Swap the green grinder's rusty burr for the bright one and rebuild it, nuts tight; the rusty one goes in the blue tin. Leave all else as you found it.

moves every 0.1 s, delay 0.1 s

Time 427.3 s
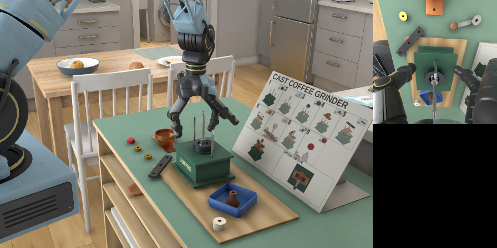C523 R506630550500600500589500545088t500443675i530622660m500555678r470624657e471475482

R475514547
R474514546
R474514546
R474514546
R474514546501501499500
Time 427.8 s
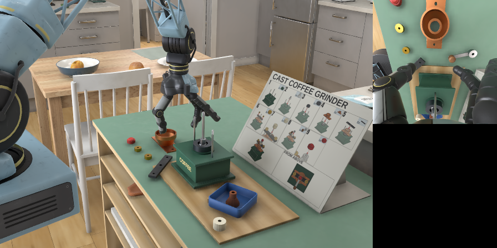C523 R493637574499600499590501545089t500443675i530622659m500555678r470625657e464488497

R476513542
R479512537
R487512526
R493513514
R497509505
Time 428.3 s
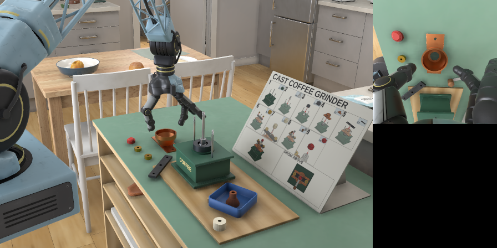C523 R484644590500600500590500544089t500443675i530622659m500555678r470625657e458499507

hold
hold
hold
hold
R501508499500499500500t500504500i500503497m500496500
R500515499t500505500m500495500
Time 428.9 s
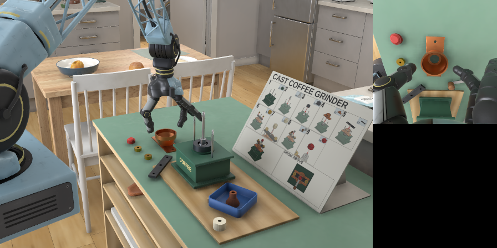C523 R484644590500600500590500544089t500443675i530622659m500555678r470625657e458499508

R500519499t500505500m500495500
R500515500t500505500i500503497m500495500e506510503
R500508500500500500500t500505500m500495500e505506501
Rt500505500m500495500
R500500500t500505500m500495500
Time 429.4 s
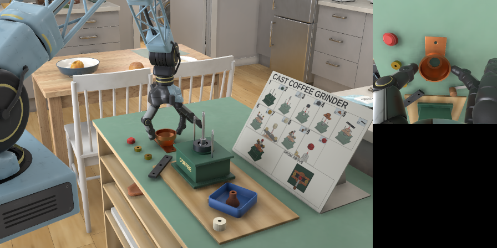C523 R484651590500600500590500545075t500449676i530621660m500547678r470625657e460504510

Rt500499500m500499500
Rt500508499i500502498m500486498r500497502
Rt500518497i500499501m500472494r500494505
Rt500527495i500495504m500462490r500493506
Ri500493505r500492506
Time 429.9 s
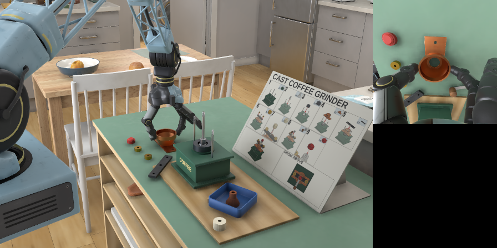C523 R484652590500600500589500545070t500451675i530619662m500544678r470621660e460504510

Rt500527495i500492506m500462490r500492506
R500494500i500492506r500492506
R500484500i500492505r500492505
R500470500i500495503m500461489r500492505
R500456500i500498501r500492505
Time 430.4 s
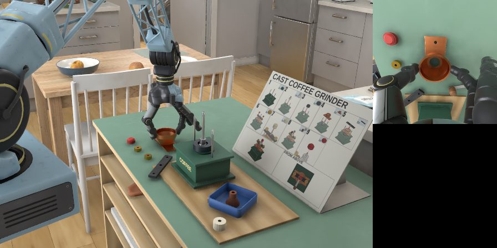C523 R484648590500600500589500545069t500452675i530607671m500545678r470609669e459500508

R500448500i500496502r500492505
R500444499i500495503r500492505
R502445495
R506445490i500496502
R511450481
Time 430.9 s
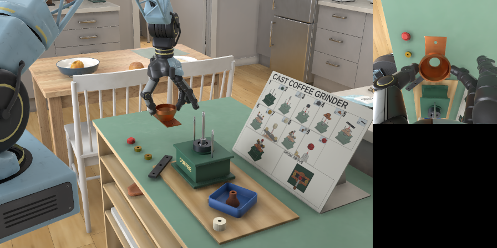C523 R485622589500600500589500545069t500452675i530602674m500545678r470599675e456484498

R517456471
R521464463i500498501r500500499
R524471458
R525476455
R526478454i500498500r500497501
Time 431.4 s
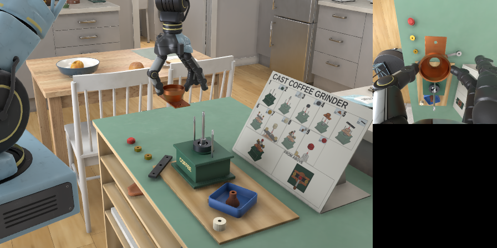C523 R494604572500600501589499545069t500452675i530599675m500545678r470597675e458469482

R526478454
R526479454
R526479454i500498501
R526479454
R524486457
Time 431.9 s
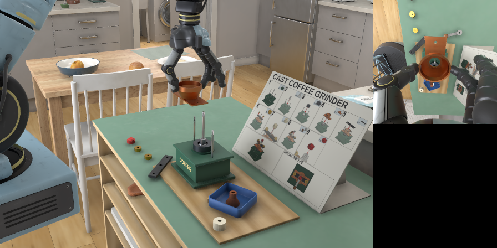C523 R506593549500600501589499545069t500452675i530596676m500545678r470595676e460457465

R521499462
R515511473
R508517486
R502514495
hold
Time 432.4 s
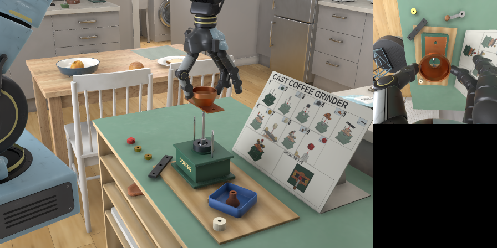C523 R514596535500600500589500545069t500452676i530595676m500545678r470595676e463456460

R500501500500501500500
hold
R500499500
R500500500
R500509499
